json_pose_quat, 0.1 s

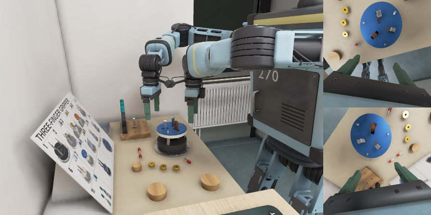R 465 -264 158, 1 0 -100, 58 81 1, 95. L 320 -171 158, -1 0 -100, -57 -82 0, 95. Base. Camera 663 553 473, -26 -91 -33, -96 29 -4
{"right": {"position": [0.465, -0.264, 0.158], "rotation": [0.003, 0.307, 0.952, 0.003], "gripper": 0.095}, "left": {"position": [0.320, -0.171, 0.158], "rotation": [0.000, 0.955, -0.297, -0.003], "gripper": 0.095}, "base": [0.000, 0.000, 0.000]}

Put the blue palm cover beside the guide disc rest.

{"right": {"position": [0.466, -0.264, 0.158]}, "left": {"position": [0.320, -0.171, 0.156]}}
